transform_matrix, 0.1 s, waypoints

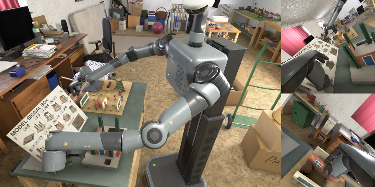R 701 -451 93, 1 0 -100, 93 -36 0, 1, tips 17 36 123, 24 54 125, 6 53 124, -13 41 59. L 683 126 154, 3 -27 -96, -13 95 -27, 96, tips 17 13 122, 29 -106 123, 6 -107 125, -18 -107 121. Base. Camera 475 682 829, -20 -80 -57, -97 23 1
right matrix: 0.357 0.934 0.006 0.701 0.934 -0.357 0.002 -0.451 0.003 0.005 -1.000 0.093; gripper: 0.001; thumb: 0.017 0.036 0.123; index: 0.024 0.054 0.125; middle: 0.006 0.053 0.124; ring: -0.013 0.041 0.059
left matrix: -0.992 -0.125 0.034 0.683 -0.130 0.955 -0.268 0.126 0.001 -0.270 -0.963 0.154; gripper: 0.096; thumb: 0.017 0.013 0.122; index: 0.029 -0.106 0.123; middle: 0.006 -0.107 0.125; ring: -0.018 -0.107 0.121
base: 0.000 0.000 0.000

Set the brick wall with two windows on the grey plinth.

right matrix: 0.348 0.937 0.008 0.702 0.937 -0.348 0.001 -0.450 0.004 0.007 -1.000 0.130; gripper: 0.000; thumb: 0.018 0.044 0.121; index: 0.024 0.049 0.123; middle: 0.006 0.050 0.123; ring: -0.013 0.042 0.057
left matrix: -0.991 -0.132 0.033 0.683 -0.136 0.955 -0.262 0.126 0.003 -0.264 -0.965 0.154
base: 0.000 0.000 0.001
